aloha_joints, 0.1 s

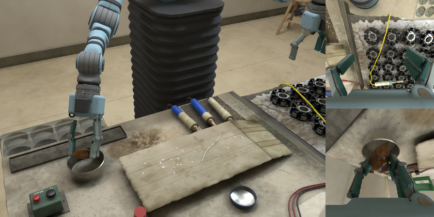R joints 42 34 41 17 -54 12, 549 -561 72, 49 -33 -81, 57 82 0, 49. L joints 66 0 44 0 -111 0, 553 212 186, 0 0 -100, 0 100 0, 120. Torso joints 343. Camera 1188 -651 627, -73 37 -57, 45 89 0
[1.159, -0.001, 0.771, 0.000, -1.931, 0.000, 1.00, 0.737, 0.589, 0.723, 0.300, -0.936, 0.216, 0.40, 0.343]

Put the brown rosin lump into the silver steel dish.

[1.159, 0.000, 0.770, 0.000, -1.930, 0.000, 1.00, 0.751, 0.575, 0.645, 0.295, -0.870, 0.199, 0.31, 0.343]
